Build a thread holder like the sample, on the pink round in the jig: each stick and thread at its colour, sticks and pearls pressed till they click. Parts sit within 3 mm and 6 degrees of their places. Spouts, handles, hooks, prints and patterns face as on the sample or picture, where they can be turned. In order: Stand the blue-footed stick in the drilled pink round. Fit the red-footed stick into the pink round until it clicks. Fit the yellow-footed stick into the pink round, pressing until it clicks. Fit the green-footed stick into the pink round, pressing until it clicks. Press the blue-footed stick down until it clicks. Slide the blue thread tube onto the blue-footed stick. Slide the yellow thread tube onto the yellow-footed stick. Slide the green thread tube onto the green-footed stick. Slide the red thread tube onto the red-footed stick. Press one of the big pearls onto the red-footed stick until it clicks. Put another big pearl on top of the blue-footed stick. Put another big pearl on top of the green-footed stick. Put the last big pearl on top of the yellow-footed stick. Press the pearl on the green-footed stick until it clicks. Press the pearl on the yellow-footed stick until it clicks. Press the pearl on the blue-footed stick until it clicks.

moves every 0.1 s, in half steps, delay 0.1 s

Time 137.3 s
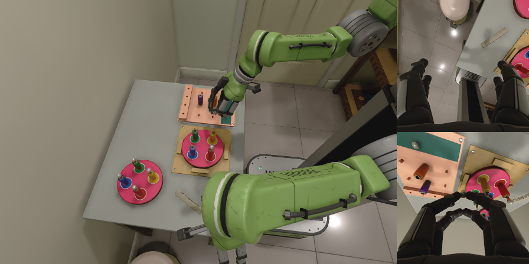C559 R512644358457590494516501401007t518489647i518513646m482506644r482493644e611595388 L512634266501600500473500596127t518574647i518426647m482426647r482574647e585588285

R436494413t500511495i500485494m500491496r500509496
R438496416t500512494i500482492m500489494r500511494
R443496423t500512494m500488494r500512494
R456496441t500513494i500481491m500487494r500513494
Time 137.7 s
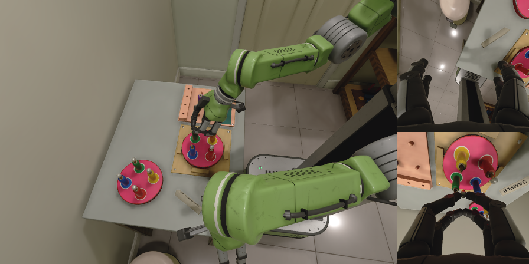C559 R496644337458590494516501401006t518490646i518513646m482505644r482494643e589592375 L513634266501600500473500596127t518574647i518426647m482426647r482574647e585588285

R470496458
R486498480
Rt500509496i500486494m500492496r500508497
Rt500506498i500491497m500498499r500503499
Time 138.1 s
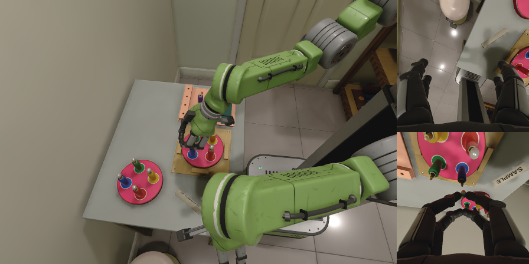C559 R490643329457590494516501401006t518490646i518513646m482505644r482494644e584590372 L512634266501600500473500596127t518574647i518426647m482426647r482574647e585588285

Rr500503499
R501502502500500500500t500506498i500492497r500503499
R500512503503500490500m500497499r500502499
R498522504506500484500m500498499
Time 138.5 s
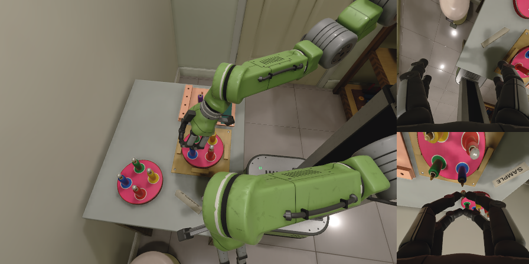C559 R491643329457590494517501401007t518490647i518513646m482506644r482493644e584590372 L513634266501600500473500596127t518574647i518426647m482426647r482574647e585588285

R497522502504500485500t500505498i500493498
R501516502503500490500r500501500
R504512502m500498500
R504512502
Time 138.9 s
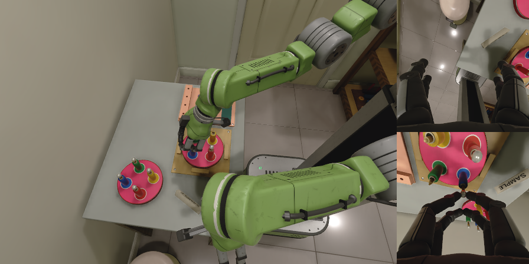C559 R490648329467594496517502401008t518490647i518513647m482507644r482493644e579588369 L512634266501600500473500596127t518574647i518426647m482426647r482574647e585588285

R505514504
R505520504i500492497m500498499r500502499
R503526505t501506498i500491497m500497499r500503499
R503530505t501507497i500490496m500496498r500504498
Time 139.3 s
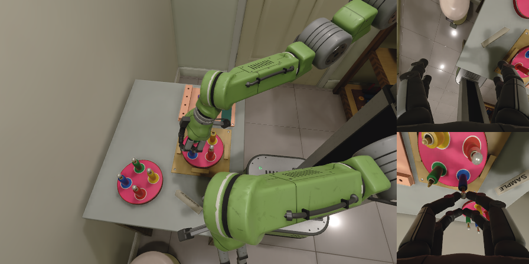C559 R490649329466594496517502401008t518489647i518514646m482506645r482493645e579589369 L513633266501600500473500596127t518574647i518426647m482426647r482574647e585588285

R503524505t501509497i500487496m500493497r500507497
Rt500501499i500498499m500498499r500502499
hold
hold
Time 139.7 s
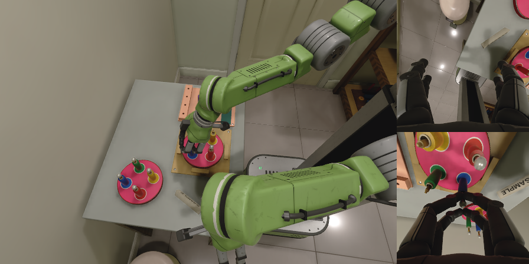C559 R490653330467594497517502401000t519494645i518507644m482506645r482493644e579590369 L512634266501600500473500596127t518574647i518426647m482426647r482574647e585588285

Rt500500501i500501501m500500501r500500501
Ri500500501m500499500r500501500
Rt500499500i500501500m500500499r500500499
Rm500501499r500499499
